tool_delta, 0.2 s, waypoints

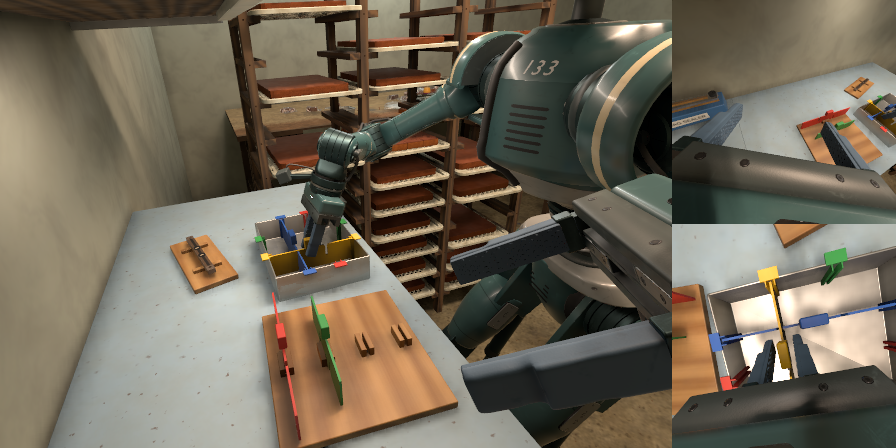R -76 386 667, -33 94 -11, -34 -1 94, 25. L 76 149 174, -89 44 15, 23 14 96, 110. Base. Camera 1261, -3 45 89, 100 6 0

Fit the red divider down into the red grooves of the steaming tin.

R514497464501500498500 L500500500 B500500500
